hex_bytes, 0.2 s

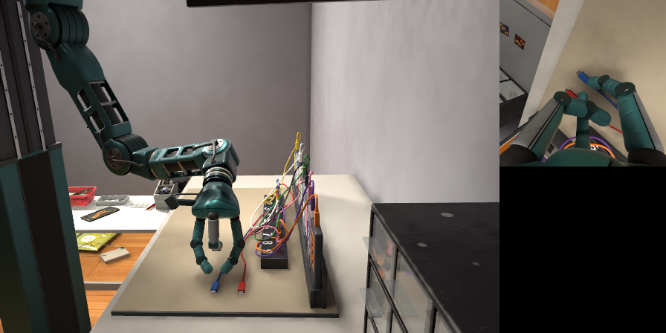R -77 386 664, -2 89 -45, 5 45 89, 27, tips 0 30 106, 15 9 152, -16 9 152. Base. Camera 436, -1 27 96, 100 3 0

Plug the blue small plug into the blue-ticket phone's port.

7FC7DA84A800819833DC580057298E84382C7547BF82B750800800800
